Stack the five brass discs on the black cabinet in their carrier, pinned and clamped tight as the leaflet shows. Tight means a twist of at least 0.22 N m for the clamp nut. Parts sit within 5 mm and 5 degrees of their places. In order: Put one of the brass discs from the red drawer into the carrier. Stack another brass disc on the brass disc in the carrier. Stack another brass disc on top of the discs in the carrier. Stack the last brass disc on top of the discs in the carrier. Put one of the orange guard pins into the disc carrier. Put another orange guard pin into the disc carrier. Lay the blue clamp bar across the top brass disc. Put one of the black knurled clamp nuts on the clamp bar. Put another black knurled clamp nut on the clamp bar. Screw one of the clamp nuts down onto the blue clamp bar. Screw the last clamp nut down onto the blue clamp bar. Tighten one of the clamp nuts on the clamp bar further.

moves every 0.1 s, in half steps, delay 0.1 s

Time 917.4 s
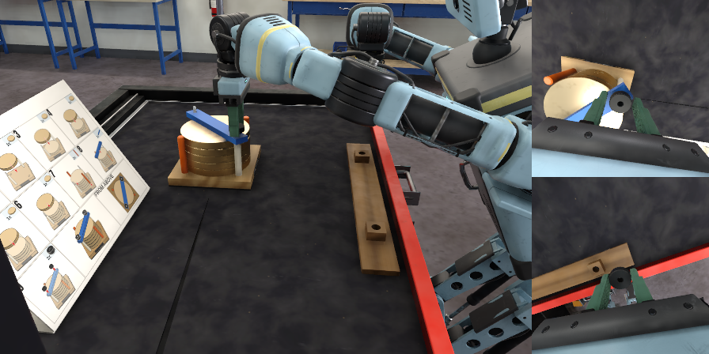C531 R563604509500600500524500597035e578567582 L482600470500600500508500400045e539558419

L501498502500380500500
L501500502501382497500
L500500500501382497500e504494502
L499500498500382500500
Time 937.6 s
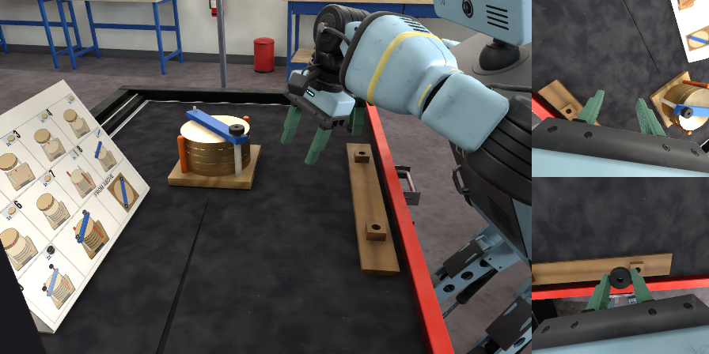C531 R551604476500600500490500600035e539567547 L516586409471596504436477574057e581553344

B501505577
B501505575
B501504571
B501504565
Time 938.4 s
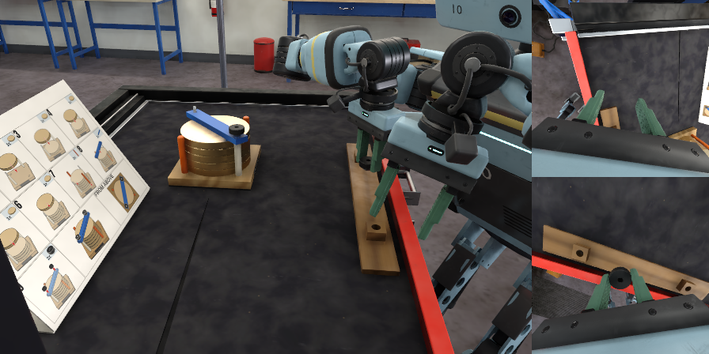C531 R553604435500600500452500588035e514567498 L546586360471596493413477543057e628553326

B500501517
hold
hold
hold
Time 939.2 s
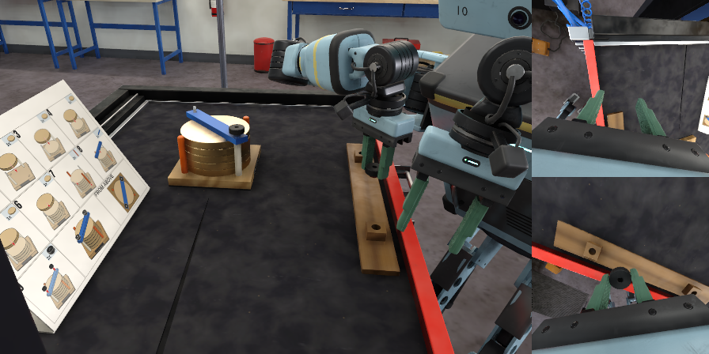C531 R553604431500600500449500586035e513566498 L550586355472596492411477539057e632553325

R416468565499518498500e509492602
R417470564500516500500e512500589
R418472562501516502500e518494583
R420472561501516502500e520494572
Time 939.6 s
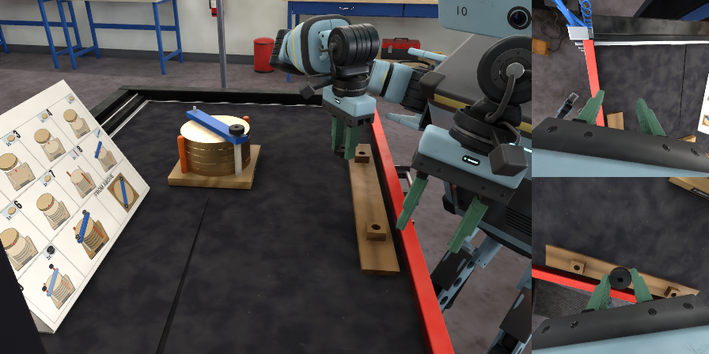C531 R535598445501600500460501592035e516565519 L550586356472596492411477539057e632553325

R418470562500516500500e520500563
R417474564502516499500e522498559
R415478564501516502500e521498550
R416482563501516502500e516508542
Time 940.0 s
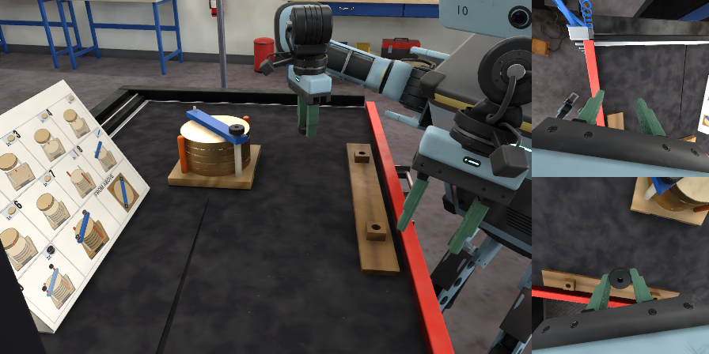C531 R517592458501600500472500596035e521565532 L550587356472596492411477539057e632553325

R416488563501516502500e513510532
R415498564501518502500
R415502564501518502500
R415500564501516502500
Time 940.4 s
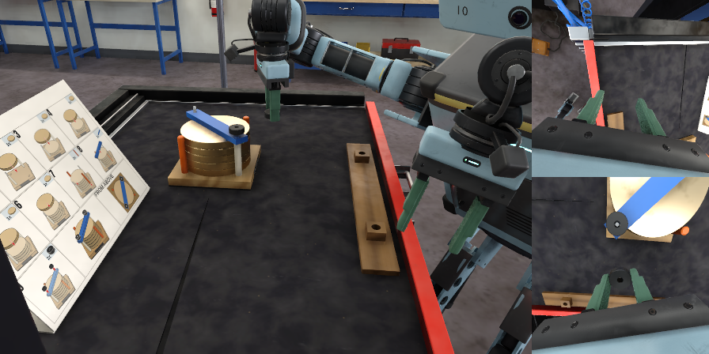C531 R498590472500600500484500599035e523568539 L550586356472596492411477539057e632553325

R415500564501516502500
R415502564501516502500e503498505
R415502564501516502500
R415500564501516502500
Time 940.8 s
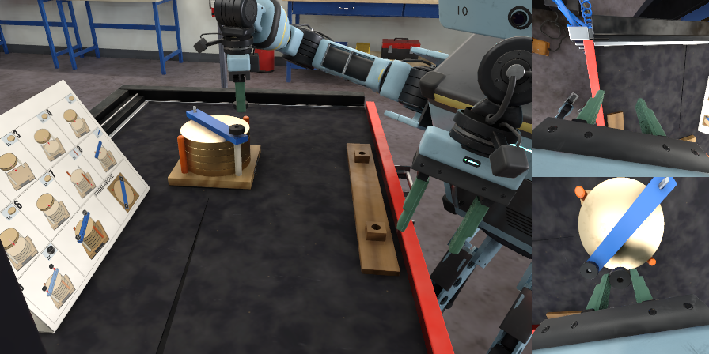C531 R479590486500600500496500600035e524568540 L550586356472596492411477539057e632553325

R414502562501516502500
R416502558501516502500
R428508551501514502500
R444514539501512502500
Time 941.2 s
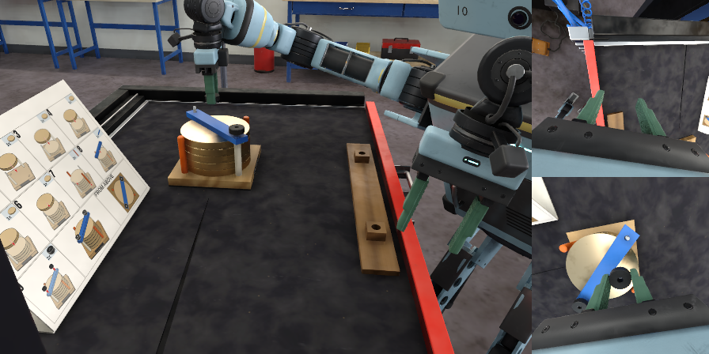C531 R461590500501600499508501600035e521568535 L550586356472596492411477539057e632553325

R463512525502510503500
R478506514
R490502504501502502500
hold
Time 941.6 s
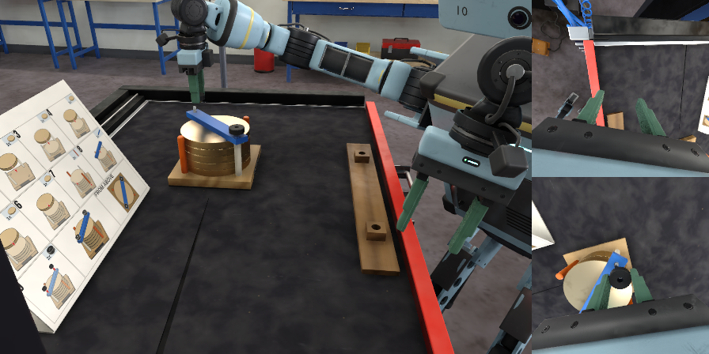C531 R454592505500600500514500599035e520568533 L550586356472596492411477539057e632553325

R499500498
hold
hold
hold
R492508495498500501500
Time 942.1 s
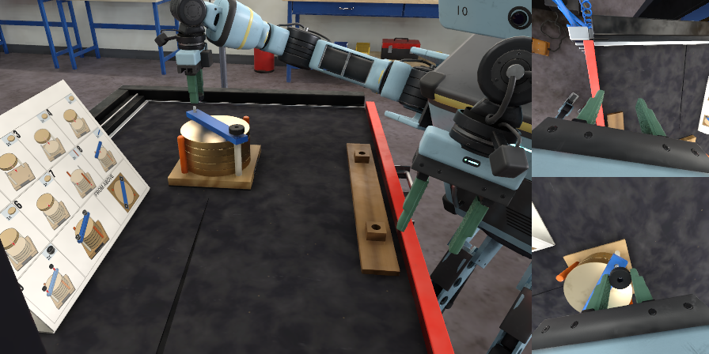C531 R454592505500600500514500599035e520568532 L550586356472596492411477539057e632553325

R486514492
R490512495498500501500
hold
R500500500
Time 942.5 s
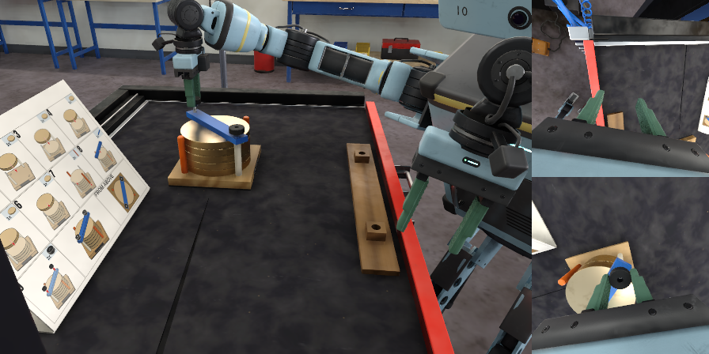C531 R452595504499600499514501599035e519568531 L550586355472596492411477539057e632553325

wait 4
R500500500
R500502500
R500504500499500498500
R500504500
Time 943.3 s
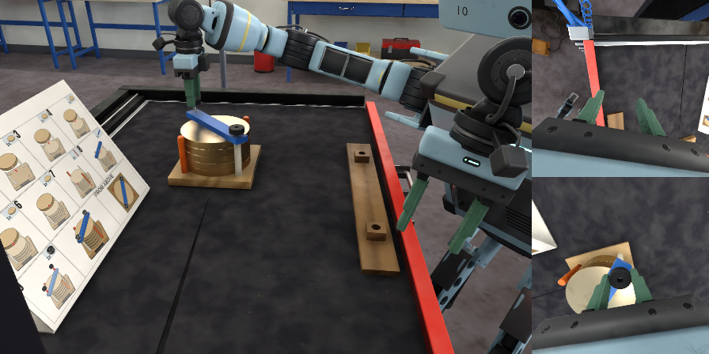C531 R452595504499600499514502599035e519568531 L550586356472596492411477539057e632553325

R500506500e505496504
R500506500
R500506500
R500508500
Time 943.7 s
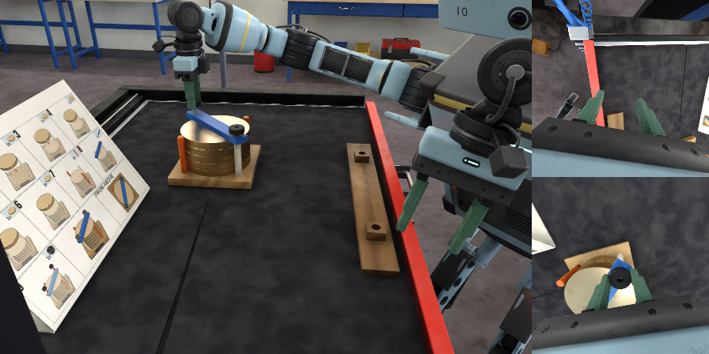C531 R452596504500600498514502599035e520568532 L550586356472596492411477539057e632553325

R500512500
R500510500
hold
hold
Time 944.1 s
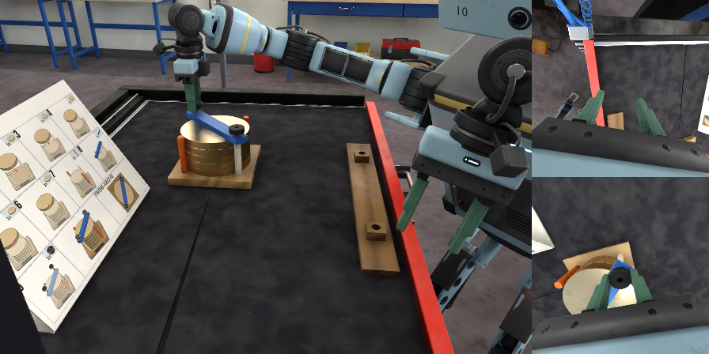C531 R452598504499600498514502599035e520569532 L550586356472596492411477539057e632553325

R500504500498546501500
R500502500500594500500
R500502500500614500500
R500502500500614500500e501498502
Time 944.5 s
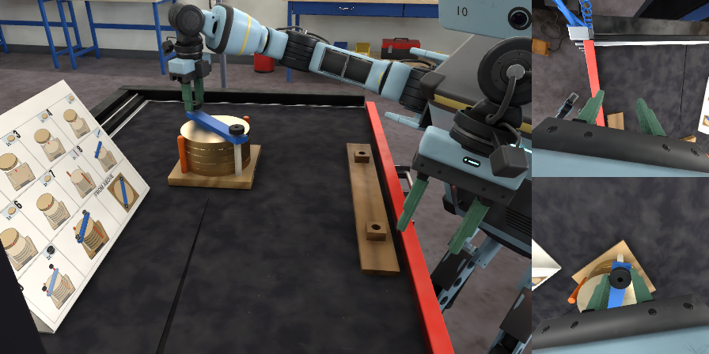C531 R452598504499600498565502576035e520570533 L550586356472596492411477539057e632553325

R500502500499612498500
R500502500499614498500
R500502500500614500500
R500502500500612500500e501494502
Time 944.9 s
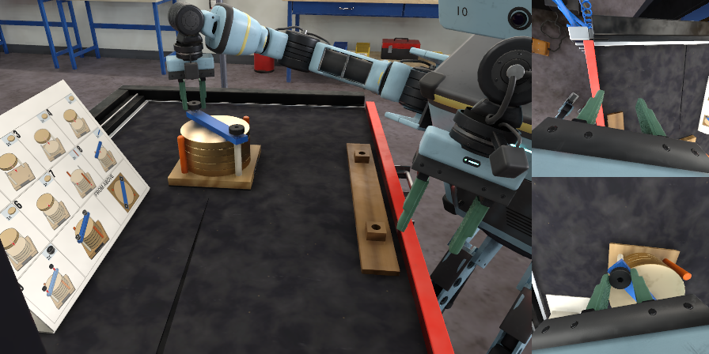C531 R452598504499600498600501501035e520570533 L550586356472596492411477539057e632553325

R500502500499614498500
R500502500499616498500
R500502500499614498500
R502502499499614498500
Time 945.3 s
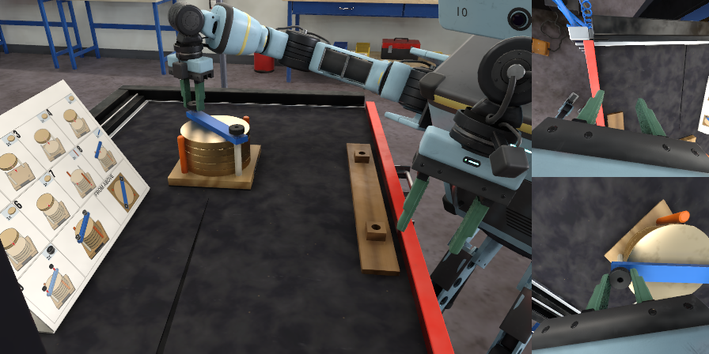C531 R452598504499600498566499425035e520569533 L550586356472596492411477539057e632553325

R503502501499612498500e498498501
R502502499499612498500
R502502499499614498500
R502502499499614498500e499498498
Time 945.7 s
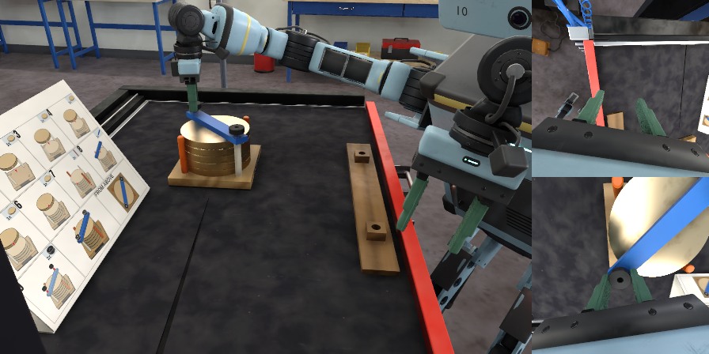C531 R452598504499600498499498400035e520569533 L550586356472596492411477539057e632553325

R502502499499614498500
R502502499499614498500
R502502499497614499500
R502502499497614499500e503496505
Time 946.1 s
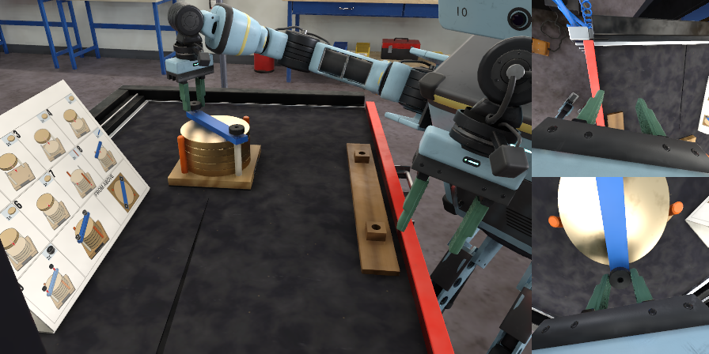C531 R452598504499600498417498444035e520570532 L550586356472596492411477539057e632553325

R502502499500614500500
R501502497500614500500
R501502497500614500500
R501502497500612500500
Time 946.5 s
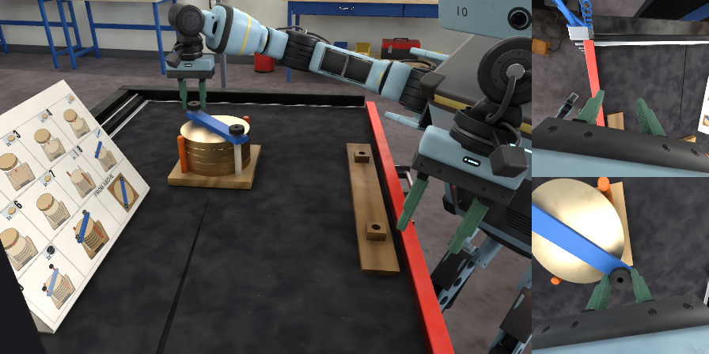C531 R452598504499600498403499526035e520569533 L550586356472596492411477539057e632553325

R501502497499608498510e504498502
R501502497500536500509
R500500500500446500500
R498500501500398500500
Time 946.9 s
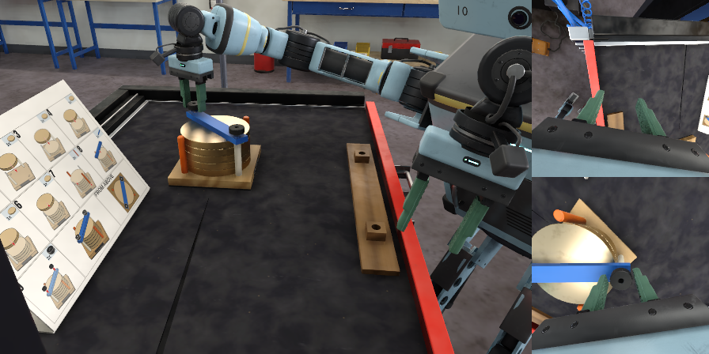C531 R452598504499600498412500548044e520569533 L550586355472596492411477539057e632553325

R498500501500388500500
R500500500500388500500e504496502
R500500500500386500500
R500498500498386501500
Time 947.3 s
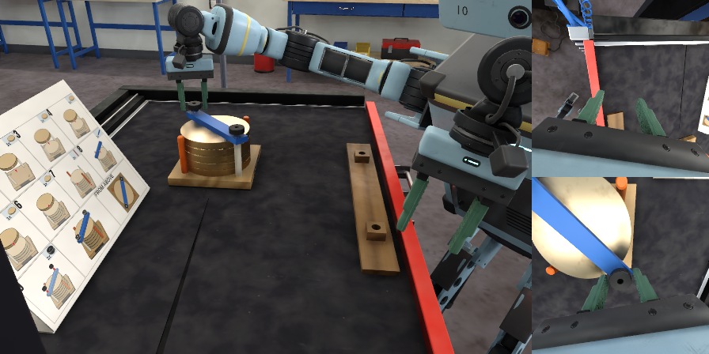C531 R452598504499600498406499466044e520569533 L550586356472596492411477539057e632552325

R500500500500386500500
R500500500500388500500
R500500500500388500500e499496498
R500500500500386500500
